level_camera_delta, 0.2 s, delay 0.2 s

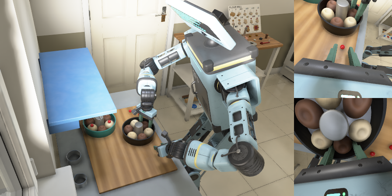R 55 1004 1081, 1 100 1, -79 0 62, 56. L 127 986 896, -38 63 68, 87 0 49, 33. Base. Camera 1052, 4 60 80, 100 -6 0

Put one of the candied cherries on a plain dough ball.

R492454515490496507497 L500500500 B500500500
